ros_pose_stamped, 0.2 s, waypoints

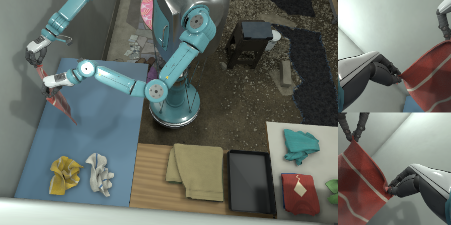R 743 -9 370, 52 28 -81, 72 38 59, 0, tips 15 39 125, 22 50 126, 3 46 125. L 697 192 399, 59 1 -81, -81 -1 -59, 0, tips 14 -37 125, 22 -51 126, 4 -47 125. Base. Camera 404 787 1213, -16 -37 -92, -93 37 2
right_pose: {position: {x: 0.7426, y: -0.0094, z: 0.3695}, orientation: {x: 0.492, y: 0.814, z: 0.265, w: 0.158}}
right_gripper: {position: 0.0000}
right_thumb: {thumb_x: 0.0155, thumb_y: 0.0392, thumb_z: 0.1252}
right_index: {index_x: 0.0220, index_y: 0.0504, index_z: 0.1257}
right_middle: {middle_x: 0.0026, middle_y: 0.0458, middle_z: 0.1247}
left_pose: {position: {x: 0.6973, y: 0.1915, z: 0.3992}, orientation: {x: -0.677, y: 0.668, z: -0.217, w: 0.220}}
left_gripper: {position: 0.0000}
left_thumb: {thumb_x: 0.0143, thumb_y: -0.0369, thumb_z: 0.1252}
left_index: {index_x: 0.0224, index_y: -0.0509, index_z: 0.1259}
left_middle: {middle_x: 0.0037, middle_y: -0.0474, middle_z: 0.1247}
base: {forward: 0.0000, left: 0.0000, turn_left: 0.000}

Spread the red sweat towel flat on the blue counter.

right_pose: {position: {x: 0.7426, y: -0.0095, z: 0.3693}, orientation: {x: 0.492, y: 0.814, z: 0.264, w: 0.158}}
right_thumb: {thumb_x: 0.0194, thumb_y: 0.0724, thumb_z: 0.1091}
right_index: {index_x: 0.0182, index_y: 0.0280, index_z: 0.1151}
right_middle: {middle_x: 0.0055, middle_y: 0.0365, middle_z: 0.1189}
left_pose: {position: {x: 0.6970, y: 0.1917, z: 0.3992}, orientation: {x: -0.677, y: 0.668, z: -0.217, w: 0.220}}
left_thumb: {thumb_x: 0.0190, thumb_y: -0.0705, thumb_z: 0.1096}
left_index: {index_x: 0.0180, index_y: -0.0279, index_z: 0.1141}
left_middle: {middle_x: 0.0049, middle_y: -0.0392, middle_z: 0.1200}
base: {forward: 0.0000, left: 0.0002, turn_left: 0.000}
